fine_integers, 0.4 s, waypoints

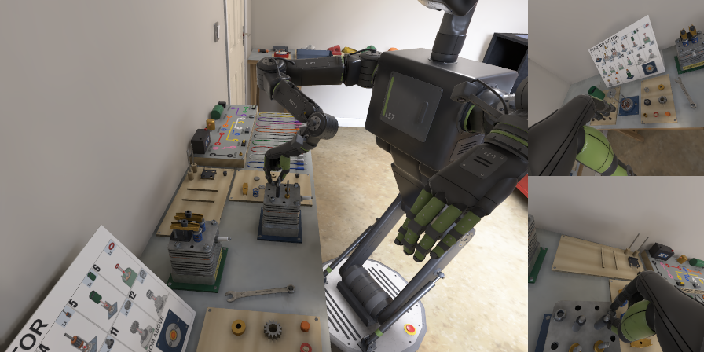R 425 -122 131, 16 9 -98, 54 -84 2, 1, tips 15 36 124, 16 59 125, 7 45 63, -10 42 56, -22 42 51. L 406 345 339, 0 0 -100, -100 0 0, 96, tips 15 12 123, 21 -106 124, 4 -106 125, -13 -107 122, -28 -104 102. Base. Camera 780 531 652, -36 -74 -56, -90 43 2
42522,-12214,13127,-29660,-8745,-2784,132,1503,3575,12366,1567,5900,12536,673,4514,6296,-984,4214,5604,-2191,4193,5105,40558,34465,33875,22195,-22186,-6,9600,1500,1200,12308,2112,-10566,12423,398,-10620,12530,-1256,-10690,12154,-2816,-10436,10223,0,0,0

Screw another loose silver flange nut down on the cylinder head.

42376,-12159,13116,-29750,-8576,-2648,0,1712,4656,12024,1770,4556,12059,669,4513,6280,-1069,4362,5532,-2158,4195,5098,40494,34415,33899,22196,-22181,-2,9600,1500,1196,12309,2112,-10565,12424,398,-10618,12530,-1256,-10691,12154,-2816,-10435,10223,-1,6,4
